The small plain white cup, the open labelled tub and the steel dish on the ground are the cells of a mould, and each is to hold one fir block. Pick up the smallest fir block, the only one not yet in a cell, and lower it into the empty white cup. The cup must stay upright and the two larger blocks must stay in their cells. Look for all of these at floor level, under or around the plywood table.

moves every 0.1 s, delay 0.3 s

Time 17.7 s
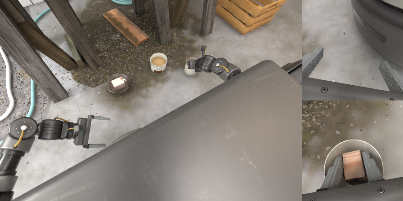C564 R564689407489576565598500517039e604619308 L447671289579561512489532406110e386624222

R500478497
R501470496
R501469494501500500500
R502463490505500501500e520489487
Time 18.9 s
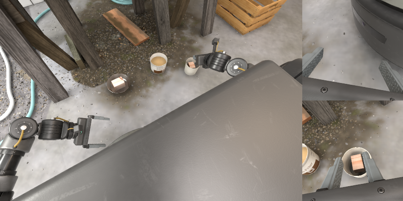C564 R566659395486563576598500518047e622609294 L447671289579561512489532406110e386623222

hold
hold
hold
hold
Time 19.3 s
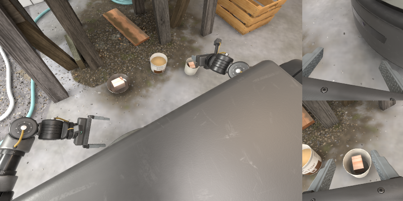C564 R566658395486561578598500517070e623609293 L447671289579561512489532406110e386624222

hold
hold
hold
hold
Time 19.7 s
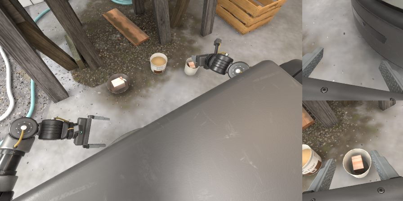C564 R566658395486561578598500517070e623609293 L447671289579561512489532406110e386624222

hold
hold
hold
hold
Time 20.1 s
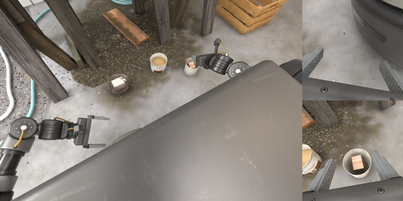C564 R566658395486561578598500517070e623609293 L447671289579561512489532406110e386624222

done
